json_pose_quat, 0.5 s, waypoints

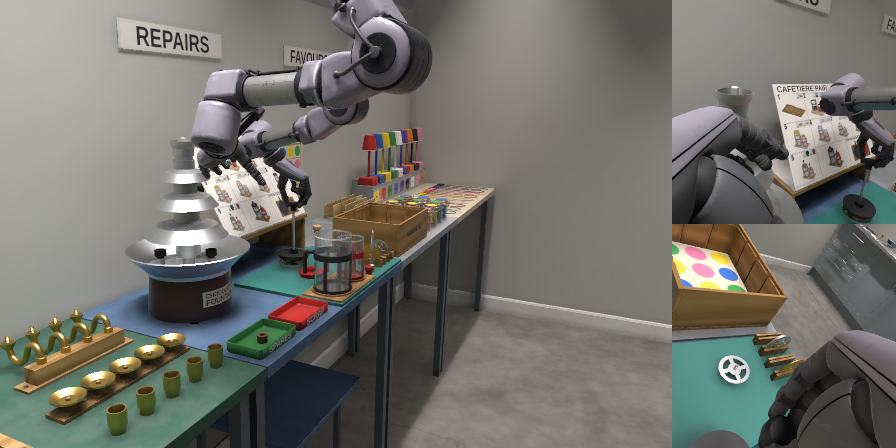R 344 -365 205, 4 -1 -100, -79 -62 -2, 19, tips 15 28 124, 22 62 125, 5 62 125, -12 43 56, -28 40 51. L 201 82 362, -6 -73 -68, -92 31 -25, 96, tips 15 11 123, 26 -103 125, 5 -104 125, -16 -104 122, -40 -101 104. Base. Camera -461 1006 513, 43 -88 -23, -90 -44 1
{"right": {"position": [0.344, -0.365, 0.205], "rotation": [0.002, -0.899, 0.438, -0.020], "gripper": 0.019, "thumb": [0.015, 0.028, 0.124], "index": [0.022, 0.062, 0.125], "middle": [0.005, 0.062, 0.125], "ring": [-0.012, 0.043, 0.056], "little": [-0.028, 0.040, 0.051]}, "left": {"position": [0.201, 0.082, 0.362], "rotation": [0.242, 0.493, -0.772, 0.319], "gripper": 0.096, "thumb": [0.015, 0.011, 0.123], "index": [0.026, -0.103, 0.125], "middle": [0.005, -0.104, 0.125], "ring": [-0.016, -0.104, 0.122], "little": [-0.040, -0.101, 0.104]}, "base": [0.000, 0.000, 0.000]}

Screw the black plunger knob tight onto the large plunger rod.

{"right": {"position": [0.343, -0.363, 0.206], "rotation": [0.000, -0.778, 0.629, -0.017], "gripper": 0.006, "thumb": [0.015, 0.027, 0.124], "index": [0.022, 0.063, 0.125], "middle": [0.005, 0.062, 0.124], "little": [-0.027, 0.040, 0.051]}, "left": {"position": [0.200, 0.082, 0.362], "thumb": [0.015, 0.011, 0.124], "index": [0.026, -0.104, 0.125], "little": [-0.039, -0.102, 0.104]}}
